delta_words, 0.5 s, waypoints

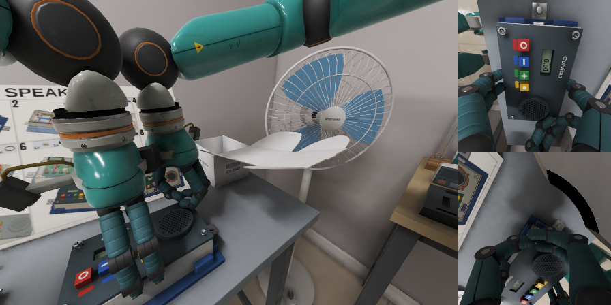R -87 200 240, 7 100 6, 95 -5 -31, 0, tips 0 -7 129, 12 -1 128, -12 9 131. L -127 197 153, 3 100 1, -58 1 82, 97, tips 0 59 145, 12 -55 147, -12 -55 146. Base. Head -46 22. Camera 254, 0 37 93, 100 0 0

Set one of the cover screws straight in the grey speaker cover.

R right 8 up 2 away 6 tipaway 1 tipright 1t500517488i500493494m500482489 L left 1 down 2 near 1 tipaway 0 close 15t500455494i500537498m500531498 B500500500 E502500
